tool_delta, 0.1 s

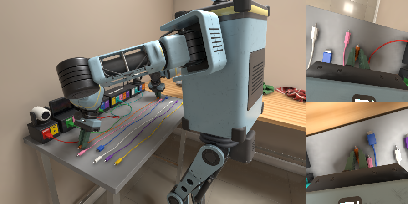R 62 501 1286, 21 91 37, 87 0 -50, 11. L -294 504 679, -22 91 -36, -87 -1 50, 11. Base. Camera 1320, 1 39 92, 100 -4 0

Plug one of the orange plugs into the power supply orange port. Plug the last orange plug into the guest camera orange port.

R501500498500500500489 L501500497500500500489 B500500500
